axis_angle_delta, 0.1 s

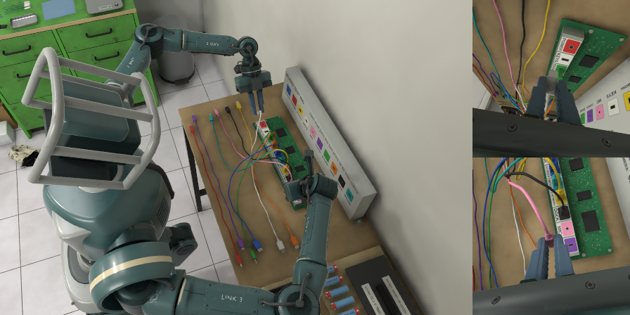R 505 -13 112, 0 56 -83, 100 0 0, 10. L 511 295 110, -1 -56 -83, 100 0 -1, 15. Base. Camera 155 -513 1112, 19 53 -82, 94 -33 0

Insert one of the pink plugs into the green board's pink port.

right position: 1.7 1.3 -0.6; rotation: 1.00 -0.01 0.00 9.5; gripper: 0.0
left position: 1.4 -1.3 -0.6; rotation: -1.00 -0.04 0.00 9.7; gripper: 0.0
base: 0.0 0.0 0.0
